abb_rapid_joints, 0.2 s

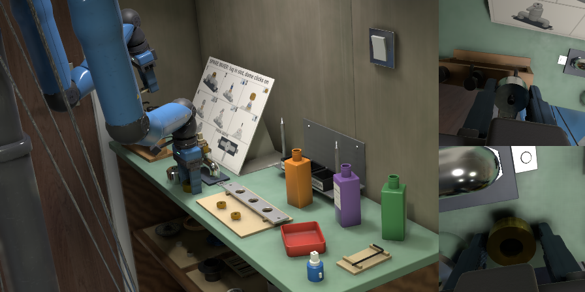R joints -38 5 78 0 -83 43, 378 20 12, 0 0 -100, -8 -100 0, 64. L joints 18 1 123 0 -110 -23, 444 332 237, 23 8 -97, -8 -99 -10, 38. Torso joints 785. Base. Camera -453 -1584 801, 47 81 -35, 84 -54 -10
T_ROB_R: MoveAbsJ [-38.4,5.2,77.8,0.1,-83.1,43.1], vmax, fine, tool0;
T_ROB_R: g_MoveTo 64.1;
T_ROB_L: MoveAbsJ [17.7,0.8,123.1,-0.1,-109.7,-22.8], vmax, fine, tool0;
T_ROB_L: g_MoveTo 38.0;
Set_torso [785.1];
Set_base [0.0,0.0,0.0];

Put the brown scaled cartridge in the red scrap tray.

T_ROB_R: MoveAbsJ [-38.3,4.8,80.0,0.2,-84.9,43.0], vmax, fine, tool0;
T_ROB_L: g_MoveTo 28.1;
Set_base [0.1,0.0,0.0];
